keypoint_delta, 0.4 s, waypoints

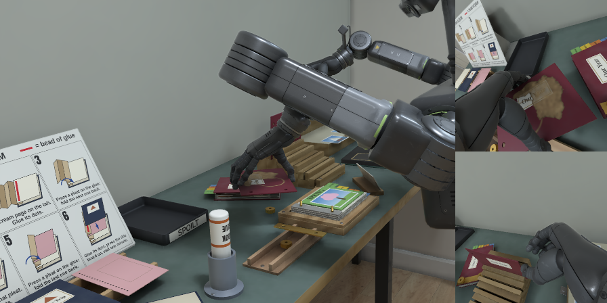R 222 267 1607, -43 71 -56, -82 -4 57, 26, tips 15 26 124, 21 65 125, 4 69 124, -13 68 122, -28 69 109. L 58 405 1197, -3 100 7, 100 3 9, 96, tips 15 21 118, 21 -114 120, 5 -113 122, -13 -115 117, -28 -104 102. Base. Camera 495, -2 26 96, 100 6 0

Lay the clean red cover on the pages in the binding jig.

R500500499497501503505501498t500503500i500500500m500497501r500500500l500500500 L412501495473499552502499459t499494502i500509504m501505501r501501500l500499499 B500500500
